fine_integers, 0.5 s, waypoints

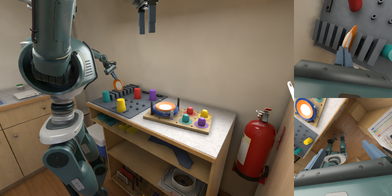R 360 -209 1374, 0 0 -100, 0 -100 0, 110. L 296 601 1016, 45 3 -89, -70 -61 -37, 2. Base. Camera 200 -749 1341, 26 89 -37, 96 -29 -2
36028,-20894,137426,-31413,2,-2,11000,29641,60071,101611,-25654,12421,-5958,243,0,0,0

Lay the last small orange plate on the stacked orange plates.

36045,-20927,137320,-31410,4,1,11000,32328,55093,108611,-25774,12301,-6038,0,-2,9,-1
